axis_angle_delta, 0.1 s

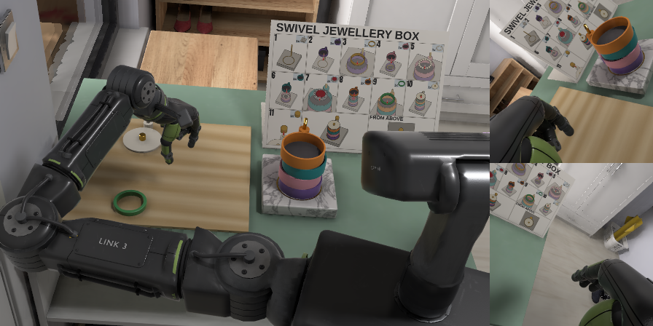R 381 -141 321, 0 0 -100, 100 0 0, 96, tips 15 -12 123, 21 106 124, 4 106 125, -13 107 122, -28 104 102. L 386 460 164, 2 -1 -100, -94 33 -2, 31, tips 14 -16 125, 15 -78 126, 6 -44 74, -10 -40 66, -21 -39 60. Base. Camera -504 105 951, 74 19 -65, 30 -95 7

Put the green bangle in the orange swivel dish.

right position: 0.0 0.0 0.0
left position: -2.5 4.2 -2.1; rotation: 0.21 0.98 -0.03 0.4; gripper: 2.6; thumb: 0.1 0.0 0.0; index: 0.0 0.2 0.0; middle: -0.1 0.0 0.0; ring: 0.0 0.0 0.1; little: 0.1 0.0 0.0
base: 0.0 0.0 0.0
